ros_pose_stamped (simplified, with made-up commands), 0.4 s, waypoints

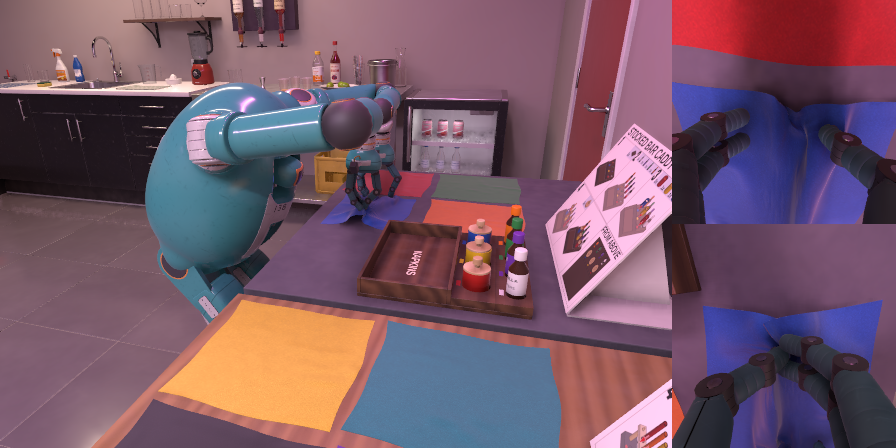R 353 13 55, -2 0 -100, -100 0 2, 0, tips 0 -5 145, 12 4 147, -12 1 145. L 348 194 28, -2 0 -100, 100 0 -2, 58, tips 0 39 145, 12 -37 147, -12 -37 146. Base. Camera 665 -1117 485, -30 87 -38, 95 32 -2
right_pose: {position: {x: 0.3525, y: 0.0127, z: 0.0553}, orientation: {x: 0.706, y: -0.708, z: -0.006, w: 0.005}}
right_gripper: {position: 0.0000}
right_thumb: {thumb_x: 0.0000, thumb_y: -0.0045, thumb_z: 0.1452}
right_index: {index_x: 0.0115, index_y: 0.0044, index_z: 0.1472}
right_middle: {middle_x: -0.0115, middle_y: 0.0009, middle_z: 0.1452}
left_pose: {position: {x: 0.3484, y: 0.1938, z: 0.0277}, orientation: {x: -0.707, y: -0.707, z: 0.006, w: 0.007}}
left_gripper: {position: 0.0584}
left_thumb: {thumb_x: 0.0000, thumb_y: 0.0386, thumb_z: 0.1451}
left_index: {index_x: 0.0115, index_y: -0.0368, index_z: 0.1468}
left_middle: {middle_x: -0.0115, middle_y: -0.0370, middle_z: 0.1464}
base: {forward: 0.0000, left: 0.0000, turn_left: 0.000}

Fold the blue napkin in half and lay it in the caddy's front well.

right_pose: {position: {x: 0.3525, y: 0.0127, z: 0.0553}, orientation: {x: 0.706, y: -0.708, z: -0.006, w: 0.006}}
right_thumb: {thumb_x: 0.0000, thumb_y: 0.0250, thumb_z: 0.1246}
right_index: {index_x: 0.0115, index_y: -0.0205, index_z: 0.1328}
right_middle: {middle_x: -0.0115, middle_y: -0.0188, middle_z: 0.1332}
left_pose: {position: {x: 0.3490, y: 0.1927, z: 0.0220}, orientation: {x: -0.707, y: -0.707, z: 0.005, w: 0.007}}
left_gripper: {position: 0.0582}
left_thumb: {thumb_x: 0.0000, thumb_y: 0.0386, thumb_z: 0.1449}
left_index: {index_x: 0.0115, index_y: -0.0367, index_z: 0.1464}
left_middle: {middle_x: -0.0115, middle_y: -0.0371, middle_z: 0.1463}
base: {forward: 0.0001, left: 0.0000, turn_left: 0.000}
